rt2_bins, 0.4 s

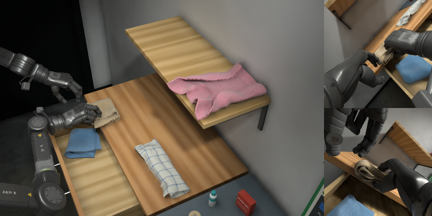R 555 106 796, 71 4 -70, 70 4 71, 20, tips 16 29 124, 24 64 126, 6 65 126, -10 40 66, -22 39 60. L 496 209 835, 22 -10 -97, -90 36 -24, 40, tips 15 -19 124, 24 -75 126, 6 -74 125, -10 -40 66, -21 -39 60. Base. Camera 348 -911 1771, 32 66 -68, 89 -45 -1

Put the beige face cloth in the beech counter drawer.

0 128 128 130 128 128 128 254 128 132 128 128 124 129 128 124 129 128 128 128 128 128 128 128 128 128 128 128 128 149 128 128 128 128 128 128 128 128 128 128 128 128 128 128 128 128 128 128
